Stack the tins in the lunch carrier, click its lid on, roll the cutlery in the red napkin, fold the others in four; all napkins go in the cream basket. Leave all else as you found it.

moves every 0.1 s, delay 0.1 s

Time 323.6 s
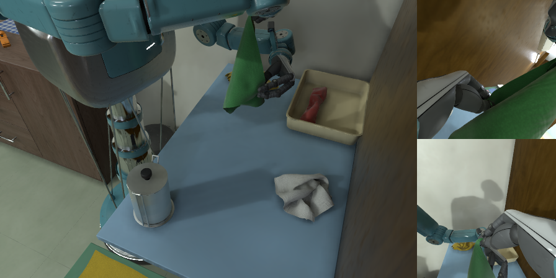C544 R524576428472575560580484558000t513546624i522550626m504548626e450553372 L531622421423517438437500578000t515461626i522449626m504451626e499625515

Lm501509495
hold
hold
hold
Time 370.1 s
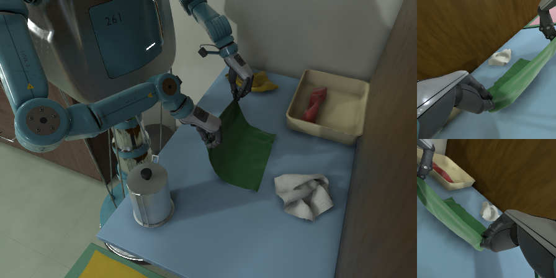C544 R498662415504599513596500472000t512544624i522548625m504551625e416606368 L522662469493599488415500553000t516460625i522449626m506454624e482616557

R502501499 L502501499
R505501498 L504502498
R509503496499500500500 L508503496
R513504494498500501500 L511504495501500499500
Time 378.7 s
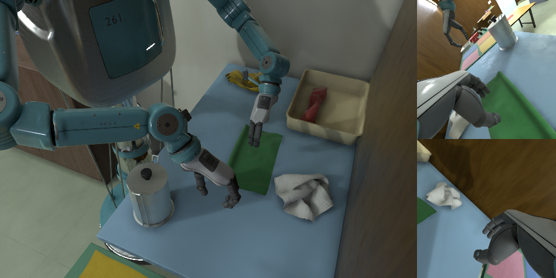C544 R501649358500600500591500459041t515519624i521575625m504575625e409586352 L534675433499600496531504595051t515486624i521420626m504420626e518612521

L498500498
R500500499 L499500499500501500500
hold
hold
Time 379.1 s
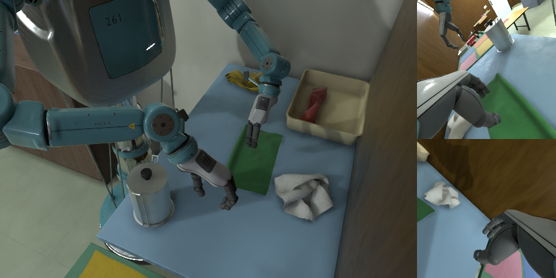C544 R500648357500600500591500459041t515519624i521575625m504575625e408585351 L533674432498600496535504594051t515486624i521420626m504420626e519612520

L500504500
L500509499
L500514497501500500500
L501517496
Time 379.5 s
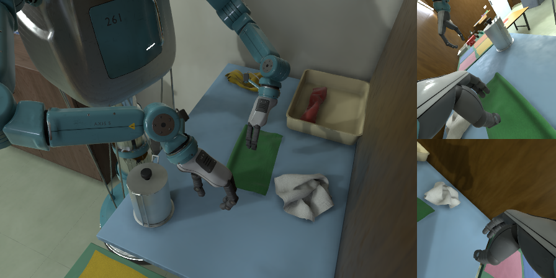C544 R500648357500600500591500459041t515519624i521575625m504575625e408585351 L533678432498600497535504594051t515486624i521420626m504420626e518613518

L501518496
L501518496
L500516497
L500514499501499499500
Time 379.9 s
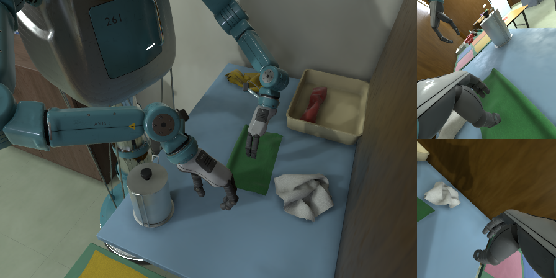C544 R500648357500600500591500459041t515519624i521575625m504575625e408585351 L533685430498600497535504594051t515486624i521420626m504420626e516614514

L500513500
L500512500500500500500
L500509499
L500506500
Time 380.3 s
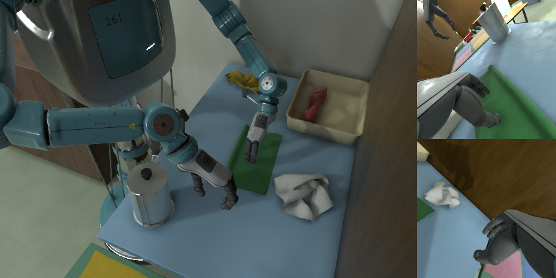C544 R500648357500600500591500459041t515519624i521575625m504575625e408585351 L533690430499600497534503594051t515486624i521420626m504420626e515616511

L500503500
hold
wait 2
L501501500
L501502500
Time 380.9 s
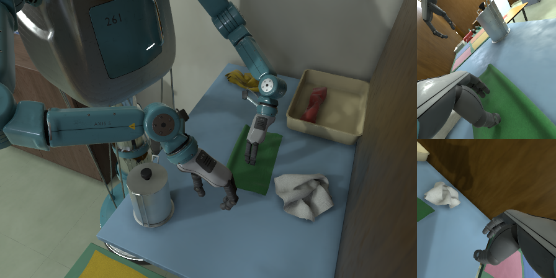C544 R500648357500600500591500459041t515519624i521575625m504575625e408585351 L533691430499600497534503594051t515486624i521420626m504420626e514616510

L500503500
L500503500
L500503500t500497500i500502500m500502499
L500503500t501493499i500504499m501503499
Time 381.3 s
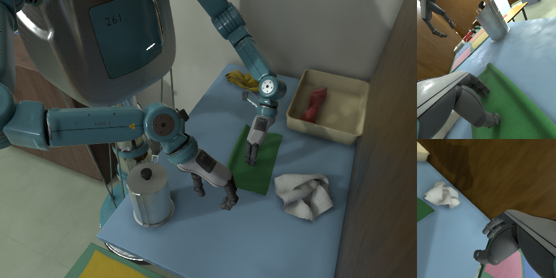C544 R500648357500600500591500459041t515519624i521575625m504575625e408585351 L534692430499600497534503594051t515486624i521420626m504420626e514616510

L500504500t500499500i500501500m500501500
Lt501490499i500505499m500503499
L499503501t500499500i500501500m500501500
Lt500493500i500505500m500502500
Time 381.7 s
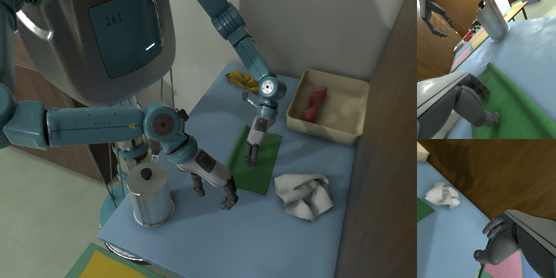C544 R500648357500600500591500459041t515519624i521575625m504575625e408585351 L534693430499600498534503594044t515482624i521424625m504423625e514616509

Lt500500501i500501501
Lt500495500i500503500m500501500
Lt501487498i500508499m500505499
Lt502481496i500511497m500507498
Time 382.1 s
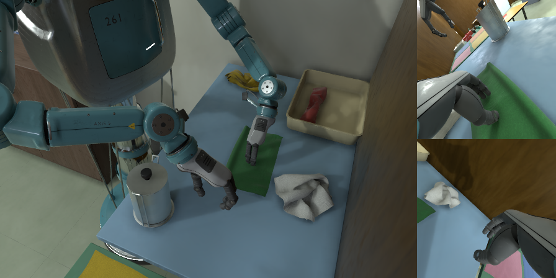C544 R500648357500600500591500459041t515519624i521575625m504575625e408585351 L534693430499600498534503594039t515480624i521427625m504424625e514616509

Lt502479495i500513497m500508498
Lt501489497i500508498m500506499
L500501500t500499501i500502501m500503501
L500502500t499505502i500498501
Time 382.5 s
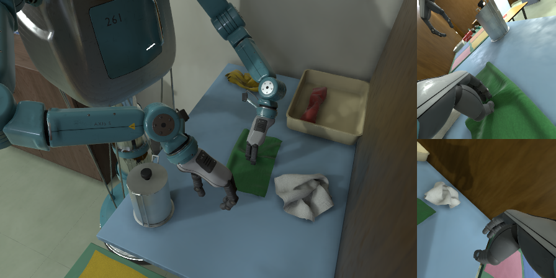C544 R500648357500600500591500459041t515519624i521575625m504575625e408585351 L533693430499600497534503594009t517460620i521440623m504433623e513616509

Lt499507503i500497502
L500503501m500500501
Lt499505502
hold
Lt500505502i500497501m500500501
Lt499508502i500495501m500498501
Lt499511502i500492501m500496501
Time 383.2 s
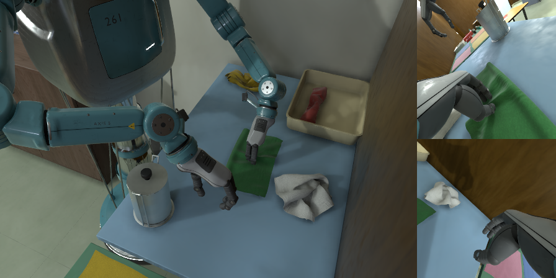C544 R500648357500600500591500459041t515519624i521575625m504575625e408585351 L533693430499600497534504594014t516465622i521439624m504434624e513616509

Lt499512502i500492501
Lt499512502i500493501m500496501
L500503502t500513502i500495501m500496501
Lt500513502i501495501
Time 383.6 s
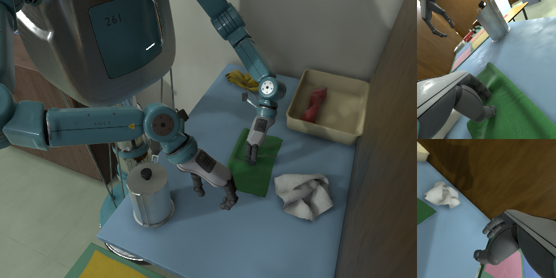C544 R500648357500600500591500459041t515519624i521575625m504575625e408585351 L533693429499600497534503594024t515470623i521431625m504431625e514616509

Lt500513501
Lt500509501i500502500m500501500
Lt500498500i500504499m500502499
L501504503t501488498i499509498m500504498
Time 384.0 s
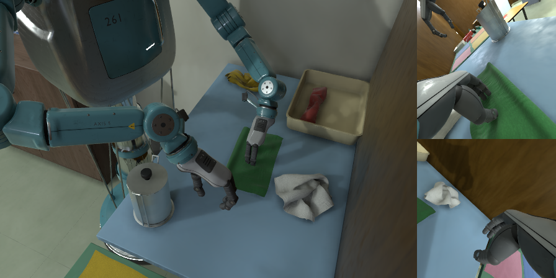C544 R500648357500600500591500459041t515519624i521575625m504575625e408585351 L533693429499600497534503594034t515477624i522428626m504429626e514616509

Lt502479495i499513497m500507498
L500503501t502477493i499513496m500507498
Lt502486496i500508498
Li500504499m500503500
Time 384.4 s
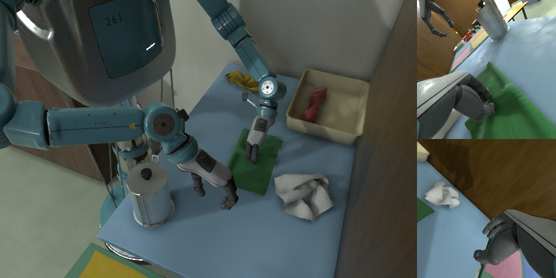C544 R500648357500600500591500459041t515519624i521575625m504575625e408585351 L534693430499600497534503594003t516457619i520442622m504436623e514616509

L500502501t500501501i500501500
L500503501t499503502i500499501m500501501
Lt499505503i500498501
Lt499506503
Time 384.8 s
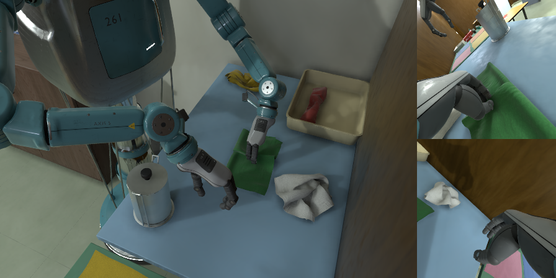C544 R500648357500600500591500459041t515519624i521575625m504575625e408585351 L534693430499600497534503594004t516458620i520442623m504437623e513616509

Li500497502
Lt500505501m500499501
Lt500507502i501496501
Lt499508502i501496501m500500501
Lt499508502i501496501m500500501
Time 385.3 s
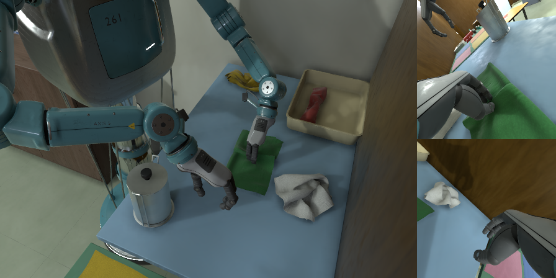C544 R500648357500600500591500459041t515519624i521575625m504575625e408585351 L534693430499600497534504594008t516462622i521441624m504437624e513616509

Lt499506502i500498501
Lt501494499i500504499m500501499
L500504502t502484495i499511497m500505498
Lt503477491i499515495m500508497
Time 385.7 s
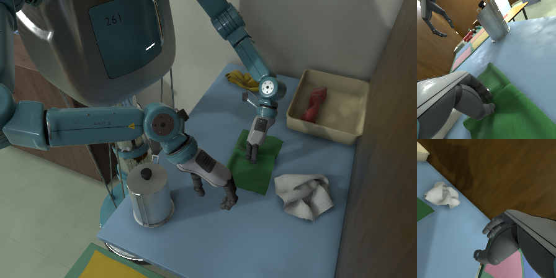C544 R500648357500600500591500459041t515519624i521575625m504575625e408585351 L534693430499600497534503594004t516459622i521442624m504439624e514616509

L499502501t502480491i499513495
Lm500507498
L500503501t503482492i499513495
L500504501t503481491
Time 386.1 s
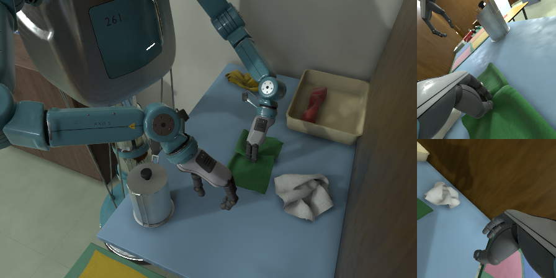C544 R500648357500600500591500459041t515519624i521575625m504575625e408585351 L533693430499600497534503594000t515457621i521443624m504443623e513616509

Li500514495m501506498
Lt504480491
hold
Li499515494m500507497
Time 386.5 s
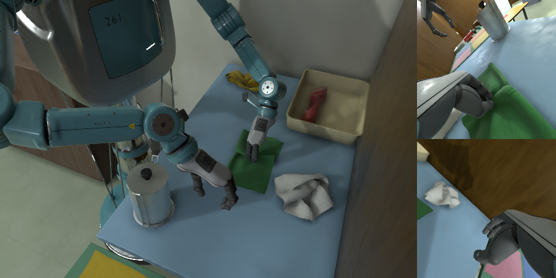C544 R500648357500600500591500459041t515519624i521575625m504575625e408585351 L534693430499600497534504594000t516457622i522444624m504443624e513616509

L499503502t503479490i498515494
hold
Lt503478490
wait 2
L500499500i499516493
L500498501m501507497
L500494500
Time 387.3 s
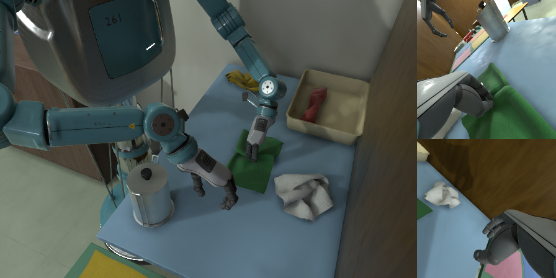C544 R500648357500600500591500459041t515519624i521575625m504575625e408585351 L533693430499600497534503594000t515457622i520443624m504444624e514616509

L499490500
L500488500
L500488501
L500488500
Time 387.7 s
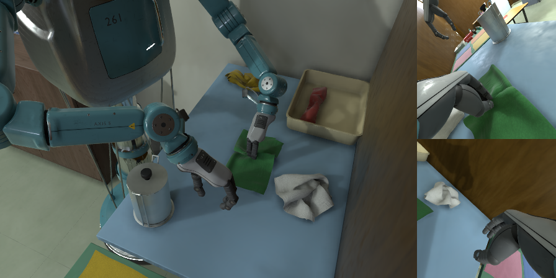C544 R500648357500600500591500459041t515519624i521575625m504575625e408585351 L533688430499600497534503594000t515457622i519444624m505444624e515615512

L500488500
L500490500
L500493500
L500497500500501500500
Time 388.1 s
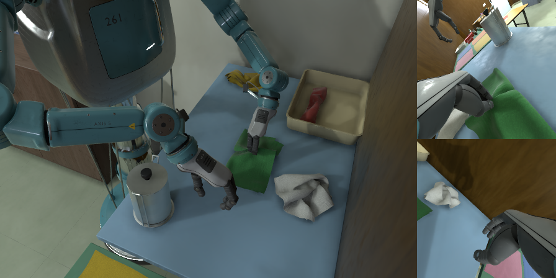C544 R500648357500600500591500459041t515519624i521575625m504575625e408585351 L533684430499600497534503594000t515457622i519444624m505444624e516614514

hold
hold
hold
L500498500
L500496499
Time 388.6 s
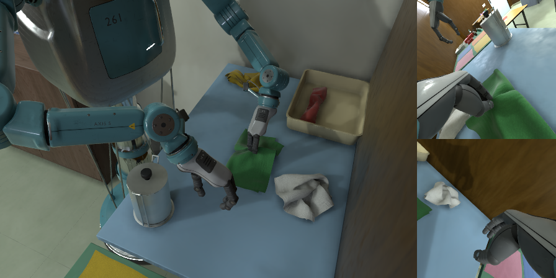C544 R500648357500600500591500459041t515519624i521575625m504575625e408585351 L533683430499600497535503594000t515457622i519444624m505444624e516614514

L500494499
L500492500
L500491500
L501491500
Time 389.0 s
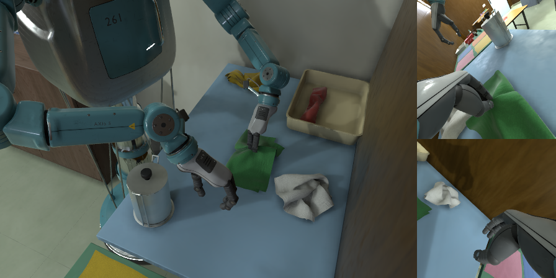C544 R500648357500600500591500459041t515519624i521575625m504575625e408585351 L533680430499600497535503594000t515457622i519444624m505444624e517613515

L500491499
L500491499
L500492500500499500500
L501495500
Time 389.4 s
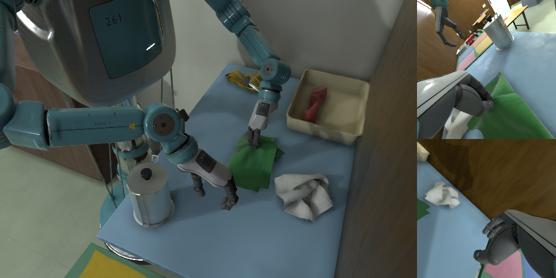C544 R500648357500600500591500459041t515519624i521575625m504575625e408585351 L533677430499600497535503594000t515457622i519444624m505444624e518612516

L500498500
hold
hold
hold
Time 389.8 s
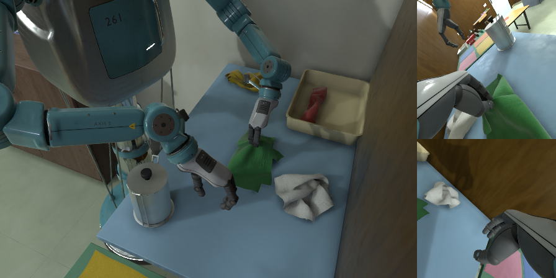C544 R500648357500600500591500459041t515519624i521575625m504575625e408585351 L533676430499600497534503594000t515457622i519444624m505444624e518612516

hold
hold
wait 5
L500502500
L500505501
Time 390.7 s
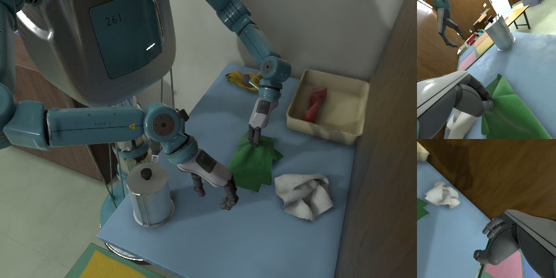C544 R500648357500600500591500459041t515519624i521575625m504575625e408585351 L533676430499600497534503594000t515457622i519444624m505444624e518612517

L500509502
L500511502
L500511502499501500500
L500511501
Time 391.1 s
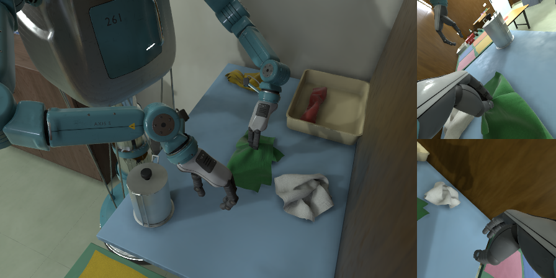C544 R500648357500600500591500459041t515519624i521575625m504575625e408585351 L533680431499600497535503594000t515457622i519444624m505444624e517613516

L501512501
L500512502
L500511502
L500511502
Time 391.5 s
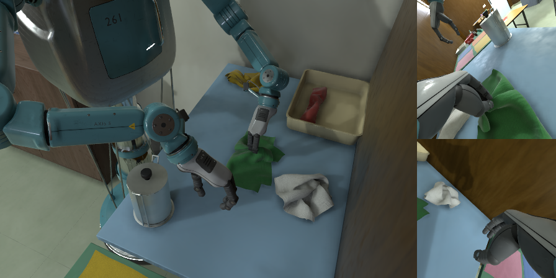C544 R500648357500600500591500459041t515519624i521575625m504575625e408585351 L534685431499600496535504594000t515457622i519444624m505444624e516615514

L501511502
L501511502
L501509502
L501507501
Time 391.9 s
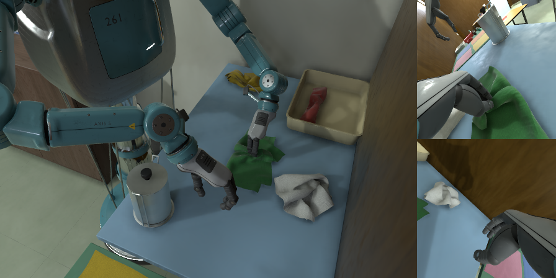C544 R500648357500600500591500459041t515519624i521575625m504575625e408585351 L534690432499600496535504594000t515457622i519444624m505444624e514616513

hold
hold
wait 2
Lt503488494i501509496m500502498
Lt501505500i501497499m499493500
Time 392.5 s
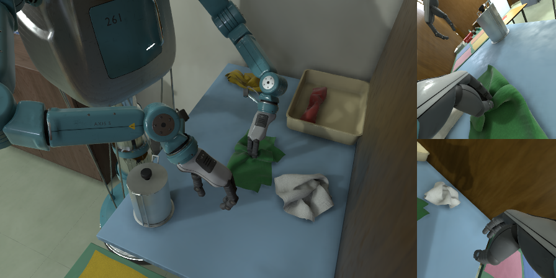C544 R500648357500600500591500459041t515519624i521575625m504575625e408585351 L534690432499600496535504594000t515457622i519444624m505444624e514616512

Lt500518502i501488501m499487501
Lt500521503i501485502m499487502
Lt500516502i501489502
Lm500497500
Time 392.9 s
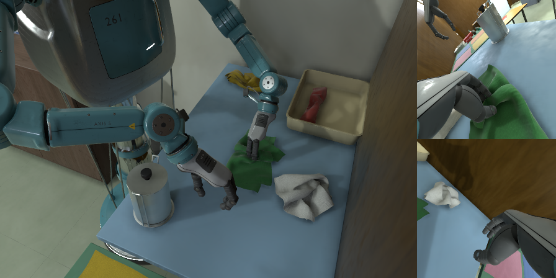C544 R500648357500600500591500459041t515519624i521575625m504575625e408585351 L534690432499600496535504594026t515473624i521432625m504432625e514616512

Lt500501500
hold
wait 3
L500498500
L500496500
